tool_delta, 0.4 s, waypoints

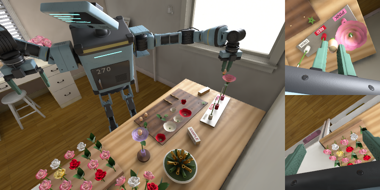R -531 348 533, 0 100 0, 93 0 37, 110. L 485 503 815, -1 100 -1, 100 1 -2, 19. Base. Camera 780, -6 63 77, 100 9 0

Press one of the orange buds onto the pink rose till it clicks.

R500500500 L504548513499501500481 B500500500
